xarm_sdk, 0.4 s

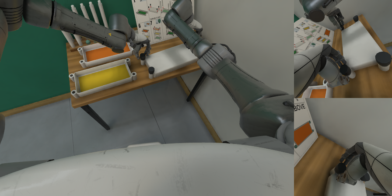R 794 -346 68, 0 0 -100, 9 -100 0, 40, tips 14 22 134, 26 79 136, 6 78 135, -11 43 69. L 687 -37 69, -1 0 -100, -58 82 1, 40, tips 14 -23 134, 26 -79 136, 7 -79 135, -11 -44 68. Base. Head -6 61. Camera 121 -7 589, 47 -5 -88, -10 -100 0
right.set_servo_cartesian([793.8, -346.3, 68.3, 179.9, -0.1, 5.1])
right.set_gripper_position(329)
right.move_thumb(13.9, 22.2, 134.3)
right.move_index(26.0, 79.0, 135.7)
right.move_middle(6.3, 78.0, 135.3)
right.move_ring(-10.6, 42.8, 69.1)
left.set_servo_cartesian([686.6, -37.3, 69.0, 179.6, -0.5, -144.8])
left.set_gripper_position(329)
left.move_thumb(14.1, -22.9, 133.8)
left.move_index(25.9, -79.2, 135.8)
left.move_middle(6.9, -79.3, 135.1)
left.move_ring(-10.9, -44.2, 67.9)
base.move(0.0, 0.0, 0.0)
head.move(-5.7, 61.3)

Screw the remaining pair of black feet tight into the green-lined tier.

right.set_servo_cartesian([795.1, -347.8, 68.1, 180.3, -0.3, 40.9])
right.set_gripper_position(326)
right.move_thumb(13.9, 23.0, 134.3)
right.move_index(25.9, 79.1, 135.7)
right.move_middle(7.1, 78.6, 135.3)
right.move_ring(-10.6, 43.1, 70.9)
left.set_servo_cartesian([685.2, -37.5, 68.0, 179.7, -0.4, -111.2])
left.set_gripper_position(333)
left.move_thumb(13.9, -23.0, 134.0)
left.move_index(25.9, -79.6, 135.7)
left.move_middle(6.9, -78.7, 135.1)
left.move_ring(-10.9, -43.8, 70.5)
base.move(-0.1, -0.1, 0.0)
